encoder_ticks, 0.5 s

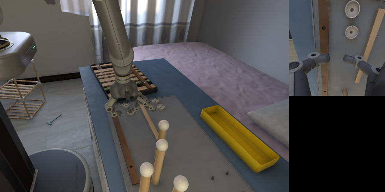R joints 13 44 2 120 -8 15 -17, 509 -80 842, 5 0 -100, 99 11 5, 31, tips 0 -29 158, 30 124 157, 0 26 161, -30 125 157. Torso joints 853. Base. Camera 405 -676 1366, 25 78 -57, 96 -25 7
2191,2554,2074,3415,1957,2214,1858,31,0,-29,158,30,124,157,0,26,161,-30,125,157,853,0,0,2048

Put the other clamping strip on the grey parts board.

1969,2572,2050,3330,1984,2289,1977,31,0,-28,158,30,124,157,0,26,160,-30,125,157,853,0,0,2048
